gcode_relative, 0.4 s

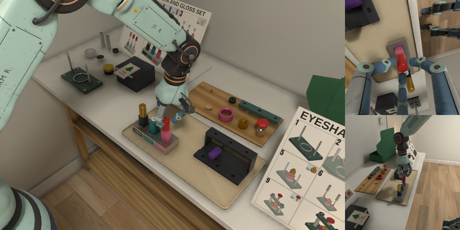R 474 0 129, -11 11 -99, -77 62 16, 33, tips 0 -25 146, 21 13 146, -21 12 146. Base. Camera 50 -519 766, 48 55 -68, 76 -65 0

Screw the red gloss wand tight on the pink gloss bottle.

G91 G1 X-0.5 Y1.7 Z0.0 A-4.3 B-4.5 C24.1 S32.9
